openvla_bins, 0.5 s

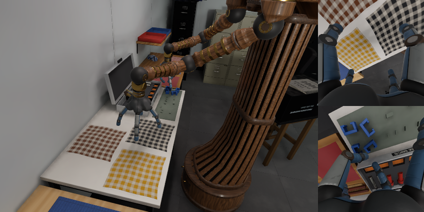R 61 -218 1687, -6 85 53, -97 8 -23, 22, tips 0 -24 178, 145 0 159, 0 18 178, -145 0 158. L -108 99 1040, -6 85 53, 2 -53 85, 195, tips 0 110 179, 110 0 179, 0 -110 179, -110 0 179. Base. Camera 1640, 6 -85 -53

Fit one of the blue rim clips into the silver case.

139 135 129 128 134 131 23 128 131 128 128 128 128 128 128 128 128 128 127 128 128 128 128 128 128 255 128 128 128 128 128 128 128 128 128 128 128 128 128 128 128
